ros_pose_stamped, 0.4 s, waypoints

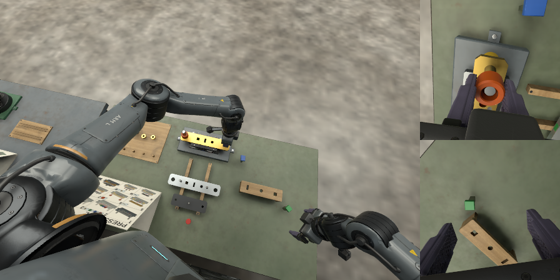R 351 -299 212, 0 0 -100, -98 18 0, 94. L 510 131 129, 0 0 -100, -94 -34 1, 36. Base. Camera 207 31 939, 30 20 -93, 56 -83 0
right_pose: {position: {x: 0.3506, y: -0.2995, z: 0.2121}, orientation: {x: -0.642, y: 0.767, z: 0.000, w: 0.002}}
right_gripper: {position: 0.0940}
left_pose: {position: {x: 0.5098, y: 0.1315, z: 0.1291}, orientation: {x: 0.820, y: -0.572, z: -0.001, w: 0.002}}
left_gripper: {position: 0.0363}
base: {forward: 0.0000, left: 0.0000, turn_left: 0.000}

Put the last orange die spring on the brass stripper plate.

right_pose: {position: {x: 0.3503, y: -0.2998, z: 0.2121}, orientation: {x: -0.642, y: 0.767, z: 0.000, w: 0.002}}
left_pose: {position: {x: 0.5099, y: 0.1316, z: 0.0906}, orientation: {x: 0.820, y: -0.572, z: 0.000, w: 0.001}}
left_gripper: {position: 0.0263}
base: {forward: 0.0003, left: 0.0000, turn_left: 0.000}
